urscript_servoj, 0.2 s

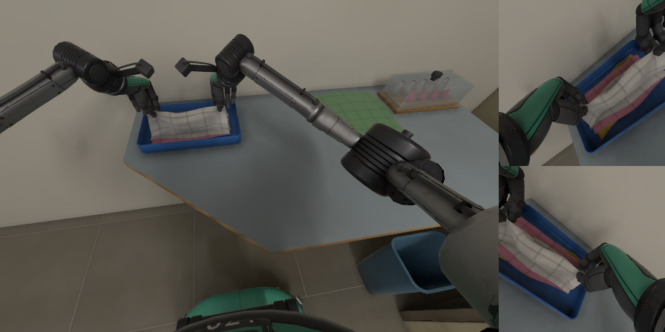R joints 67 13 -55 74 33 -73 40, 646 -4 94, 0 7 -100, 99 14 1, 0, tips 15 44 122, 21 55 125, 4 54 124, -13 50 122, -27 52 109. L joints 73 43 -64 84 57 -61 32, 642 186 95, -1 -8 -100, -99 14 -1, 0, tips 15 -44 122, 21 -57 126, 4 -54 125, -12 -50 121, -28 -52 109. Torso joints 247. Base. Head -9 46. Camera 131 -12 471, 60 -10 -80, -15 -99 2
servoj([1.1754, 0.2305, -0.9513, 1.2904, 0.5745, -1.2753, 0.6964]) # right
rq_move(255) # right
set_thumb([0.015, 0.044, 0.122]) # right
set_index([0.021, 0.055, 0.125]) # right
set_middle([0.004, 0.054, 0.124]) # right
set_ring([-0.013, 0.050, 0.122]) # right
set_little([-0.027, 0.052, 0.109]) # right
servoj([1.2667, 0.7548, -1.1234, 1.4700, 0.9925, -1.0702, 0.5663]) # left
rq_move(255) # left
set_thumb([0.015, -0.044, 0.122]) # left
set_index([0.021, -0.057, 0.126]) # left
set_middle([0.004, -0.054, 0.125]) # left
set_ring([-0.012, -0.050, 0.121]) # left
set_little([-0.028, -0.052, 0.109]) # left
set_torso([0.247])
set_base([0.000, 0.000, 0.0000])
set_head([-0.1499, 0.8006])

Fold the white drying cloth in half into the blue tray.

servoj([1.1742, 0.2277, -0.9523, 1.2807, 0.5733, -1.2675, 0.6935]) # right
set_thumb([0.018, 0.061, 0.114]) # right
set_index([0.020, 0.041, 0.119]) # right
set_middle([0.005, 0.050, 0.122]) # right
servoj([1.2659, 0.7500, -1.1241, 1.4614, 0.9918, -1.0666, 0.5629]) # left
set_thumb([0.018, -0.062, 0.113]) # left
set_index([0.020, -0.043, 0.120]) # left
set_middle([0.004, -0.049, 0.122]) # left
set_base([0.000, 0.000, -0.0001])
set_head([-0.1526, 0.8008])
